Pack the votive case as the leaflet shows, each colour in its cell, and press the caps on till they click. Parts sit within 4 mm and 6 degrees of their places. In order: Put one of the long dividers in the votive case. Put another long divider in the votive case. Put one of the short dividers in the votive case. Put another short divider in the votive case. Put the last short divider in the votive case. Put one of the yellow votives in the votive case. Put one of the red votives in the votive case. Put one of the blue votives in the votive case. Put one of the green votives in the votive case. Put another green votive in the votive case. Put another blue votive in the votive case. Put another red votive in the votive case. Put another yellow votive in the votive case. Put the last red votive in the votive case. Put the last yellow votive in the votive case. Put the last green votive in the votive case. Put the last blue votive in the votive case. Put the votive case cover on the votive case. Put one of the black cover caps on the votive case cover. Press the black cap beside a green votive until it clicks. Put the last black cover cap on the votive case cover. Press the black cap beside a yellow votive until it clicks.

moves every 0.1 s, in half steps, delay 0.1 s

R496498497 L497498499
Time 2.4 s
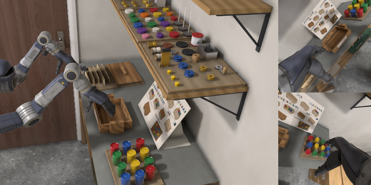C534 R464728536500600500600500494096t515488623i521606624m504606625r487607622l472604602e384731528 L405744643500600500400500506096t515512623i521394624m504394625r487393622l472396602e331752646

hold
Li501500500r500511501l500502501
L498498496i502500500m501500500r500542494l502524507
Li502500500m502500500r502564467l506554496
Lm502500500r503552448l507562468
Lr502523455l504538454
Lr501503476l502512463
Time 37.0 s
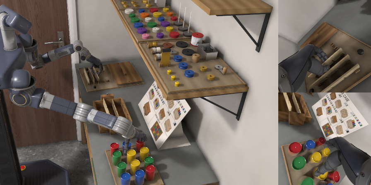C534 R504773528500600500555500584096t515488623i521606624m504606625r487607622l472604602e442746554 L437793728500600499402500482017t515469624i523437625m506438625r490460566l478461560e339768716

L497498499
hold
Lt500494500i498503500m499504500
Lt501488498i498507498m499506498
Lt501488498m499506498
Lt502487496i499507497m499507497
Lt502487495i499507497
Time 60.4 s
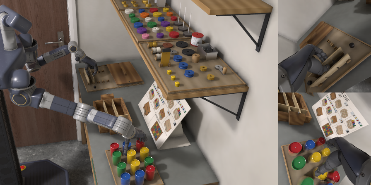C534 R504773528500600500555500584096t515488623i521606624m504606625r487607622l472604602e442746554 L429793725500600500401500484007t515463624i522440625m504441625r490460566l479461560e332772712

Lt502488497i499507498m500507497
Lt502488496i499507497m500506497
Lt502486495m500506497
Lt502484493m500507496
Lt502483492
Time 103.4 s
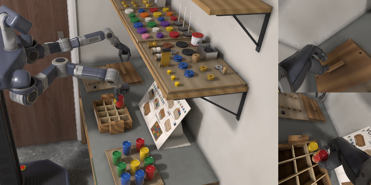C534 R484774629500600500549500587025t515518624i515572626m507545563r490542556l478542551e401724625 L486774747500600500406500467016t515468624i523437625m506438625r490460566l479461560e387737719

R498538496
R499538498
R499540498
R499532498
R498520496e501508497
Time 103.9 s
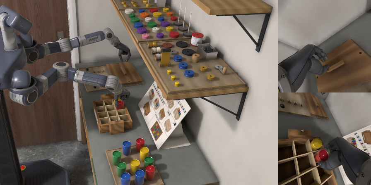C534 R484785629500600500548500587025t515518624i515572626m507545563r490542556l478542551e401730624 L486774747500600500406500467016t515468624i523437625m506438625r490460566l479461560e387737719

R497508499e504498498
R497502499
Rt503518497r499501500
hold
hold
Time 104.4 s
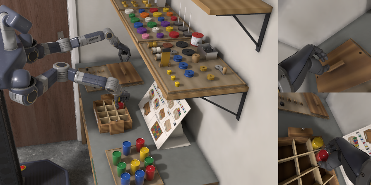C534 R484786630500600500549500587025t515518624i515572626m507545563r490543556l478542551e401731624 L486774747500600500406500467016t515468624i523437625m506438625r490460566l479461560e387737719

Rt501509499i501491499
R498500496500498500500t499500500i500501500r501499500
Rt499499500i500502500
R498496496500498500500t499497500i500503500
R498474496t499496500i500503500
R499448489t500493500i500508500m500499503r500499502l500499501
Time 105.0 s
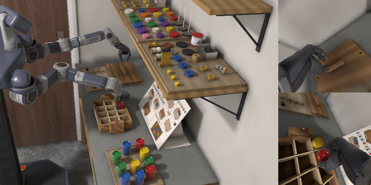C534 R484786629500600500547500588029t515516624i515575626m507545563r491542556l478542550e402731624 L486774747500600500406500467016t515468624i523437625m506438625r490460566l479461560e387737719

R503444463t500492500i500510500m500500506r500497503l500499503
R508456437t501494500m500500506r499499506l501498506e532474487
R512474413m500500506l500500504e543482479 Le502494499
R514488398m500499505r500500504l500499502e549494472
R513496392m500499504r500500502l500500502e558500464
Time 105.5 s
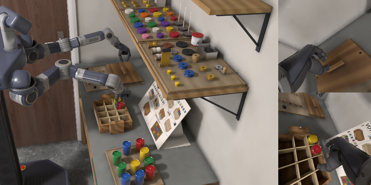C534 R486775617500600500547500588042t515508625i515586626m507544570r490540562l478540555e407725622 L486774747500600500406500467016t515468624i523437625m506438625r490460566l479461560e387737719

R513500392r500500502e560504458
R513498392r500500502e560500454
R513498392t500501500m500500501r500500502l500500502e558498450
R513500392500502500500r500500502e557504444
R513500392e557504438
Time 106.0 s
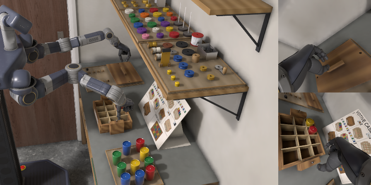C534 R490775588500600500547500588042t515507625i515586626m506543574r490540565l478540558e422725611 L486774747500600500406500467016t515468624i523437625m506438625r490460566l479461560e386736719

R513500392l501500501e556500431
R515500391e552502427
R515498391e550502419
R512504395e543504418
R510524409e533514425
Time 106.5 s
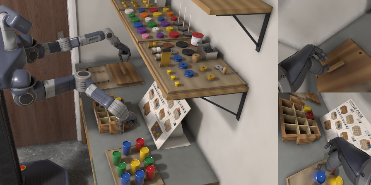C534 R495775559500600500548500588042t515508624i515586626m506543574r490540566l479540559e437725591 L486774747500600500406500467016t515468624i523437625m506438625r490460566l479461560e386736719

R509540429e522522439
R503532461
hold
hold
hold
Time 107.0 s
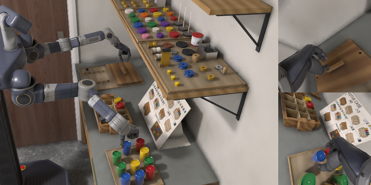C534 R497781544500600500548500588042t515508624i515586626m506543574r490540566l479540559e442729579 L486774747500600500406500467016t515468624i523437625m506438625r490460566l479461560e386736719

hold
hold
Re500516496
Re497542493
R499500498e492562488
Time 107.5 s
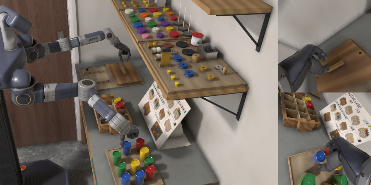C534 R497781544500600500548500588042t515508624i515586626m506543574r490540566l479540559e442730579 L486773747500600500406500467016t515468624i523437625m506438625r490460566l479461560e386736719

Re490568483
Re490562478
Re488558475
Re486556471
Re485554467
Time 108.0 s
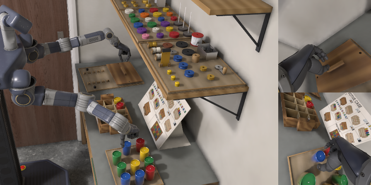C534 R497781544500600500548500588042t515508624i515586626m506543574r490540566l479540559e440746574 L486774747500600500406500467016t515468624i523437625m506438625r490460566l479461560e386736719

Re485550463
Re484546461
Re483542459
R497498499e483536455
Re482532453
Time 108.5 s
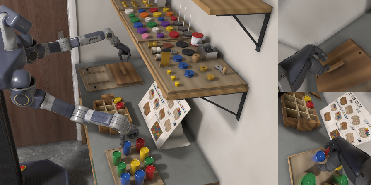C534 R497781544500600500548500588042t515508624i515586626m506543574r490540566l479540559e435760564 L486774747500600500406500467016t515468624i523437625m506438625r490460566l479461560e386736719

Re482528453
Re482526453
Re483520450
Re482516453
hold
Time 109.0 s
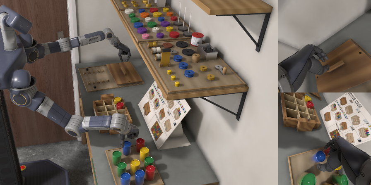C534 R497781544500600500548500588042t515508624i515586626m506543574r490540566l479540559e431767551 L486774747500600500406500467016t515468624i523437625m506438625r490460566l479461560e386736719

hold
hold
R497514499t500504500i500497500
R499530498
R499530498t500504500i500497500
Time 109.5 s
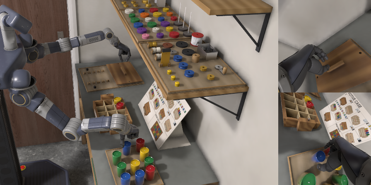C534 R497782544500600500548500588041t515508625i515585626m506543574r490540566l479540559e429769548 L486774747500600500406500467016t515468624i523437625m506438625r490460566l479461560e386736719

R499520498t500504500i500496500
R497508499i500496500
R497502499t500503500i500496500
Rt500503500i500495500
Rt500504500i500495500
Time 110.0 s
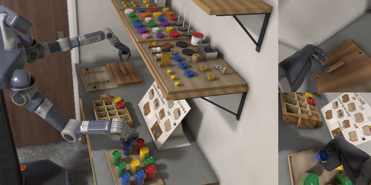C534 R497787544500600500548500588032t515514624i515579626m506543574r490540566l479540559e427771548 L486773747500600500406500467016t515468624i523437625m506438625r490460566l479461560e386736719

Rt500504500i500494500
Rt500504500i500499500
Rt500500499i500498500
Rt500507499i500491498m500500499r500500499l500500499
Rt501513498i502484497m500500497r500500497l500500497
R497492499t501518497i502482496
R497460499m500500497r500500497
R497426504t501519496i502482496m500500497r500500497l501501498
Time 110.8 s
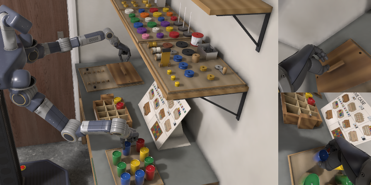C534 R497787544500600500548500588025t515518624i515573625m507543572r490540564l479540557e427771548 L486774747500600500406500467016t515468624i523437625m506438625r490460566l479461560e386736719

R496412520m500500497l501501498
R493420541m500500497r500500497l501501498
R491442569m500500497r500500497l500500498e510490522
R487464595e499506531
R484482607t501518497m500500497r500501497l500500498
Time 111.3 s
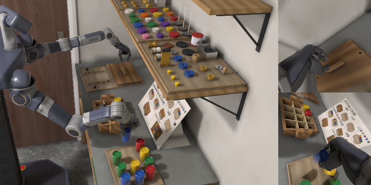C534 R496768553500600500548500588025t515519624i516573625m507543567r490540560l479541554e433765551 L486773747500600500406500467016t515468624i523437625m506438625r490460566l479461560e386736719

R485492609
R485498609
R483498610m500501498r500501499l500501499
R485498609
R484498607
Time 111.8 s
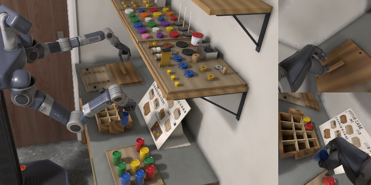C534 R492766586500600500548500588025t515518624i516573625m507544564r490541557l479541552e429769566 L486774747500600500406500467016t515468624i523437625m506438625r490460566l479461560e386736719

R484500607500502500500t502518496m500501499r499501499
R485504604
R487524588
R491538564
R495528531502500499500
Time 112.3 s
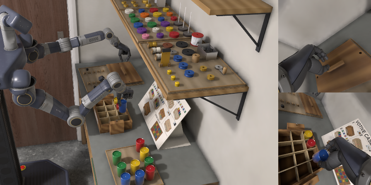C534 R488768611500600499549501587026t516519624i516573625m507545562r490542556l478542551e425770575 L486774747500600500406500467016t515468624i523437625m506438625r490460566l479461560e386736719

R497508508
hold
R498498496
hold
hold
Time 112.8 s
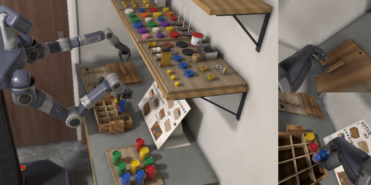C534 R488772616500600500549500587026t516519624i516573625m507545562r490542556l478542551e423772576 L486774747500600500406500467016t515468624i523437625m506438625r490460566l479461560e386736719

hold
R498496496
hold
hold
hold
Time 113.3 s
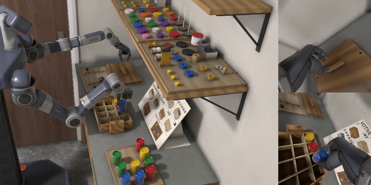C534 R488772616500600500549500587026t516519624i516573625m507545562r490542556l478542551e423772576 L486774747500600500406500467016t515468624i523437625m506438625r490460566l479461560e386736719

R498516496
R496534497
R496540497
R497538499
R499538498
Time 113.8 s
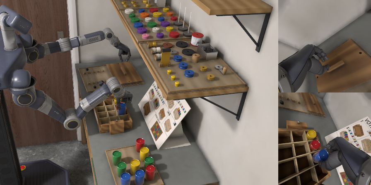C534 R488779615500600500549500587026t516519624i516573625m507545562r490542556l478542551e421775575 L486774747500600500406500467016t515468624i523437625m506438625r490460566l479461560e386736719

R499538498
R498526496
R496514497
R497504499
hold
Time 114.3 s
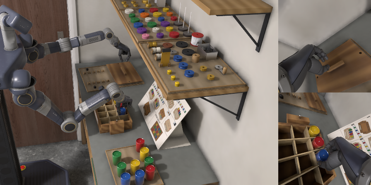C534 R488787615500600500549500587026t516519624i516573625m507545562r490542556l478542551e417778574 L486774747500600500406500467016t515468624i523437625m506438625r490460566l479461560e386736719

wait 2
R498500496t500509499i500491499
R498500496500498500500t499500500i500499500
Rt500498500i500501500
R498496496500498500500t500497500i501502500
R499472494t500497500i500503500
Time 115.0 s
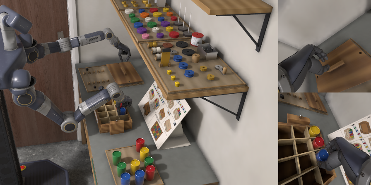C534 R488787616500600500548500588028t515517624i515575626m507545562r490542556l478542551e417778574 L486774747500600500406500467016t515468624i523437625m506438625r490460566l479461560e386736719

R498446487t500493500i500508500m500499503r500499502l500499502
R497442461t500492500i500511500m500499506r501497503l500498504
R494456432500502500500i500508500m500500507r500499506l500499503e516488488
R496474407500506500500m500500506l501498503
R496490393500506500500m500500505r500499503l501498503
